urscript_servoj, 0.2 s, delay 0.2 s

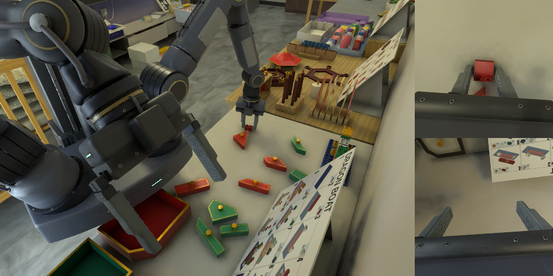R joints -13 13 27 100 -49 51 45, 493 -51 437, 63 12 -77, -19 98 0, 110. L joints 94 33 11 109 -21 19 -130, 88 568 19, 0 0 -100, 89 46 0, 39. Torso joints 544. Base. Camera 662 -159 692, -59 51 -63, 67 74 -3
servoj([-0.2260, 0.2267, 0.4632, 1.7423, -0.8476, 0.8950, 0.7896]) # right
rq_move(0) # right
servoj([1.6438, 0.5793, 0.1843, 1.9038, -0.3703, 0.3364, -2.2693]) # left
rq_move(164) # left
set_torso([0.544])
set_base([0.000, 0.000, 0.0000])

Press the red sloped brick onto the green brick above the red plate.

servoj([1.6505, 0.5640, 0.1927, 1.9081, -0.3660, 0.3480, -2.2735]) # left
rq_move(254) # left
set_base([0.000, 0.000, 0.0001])
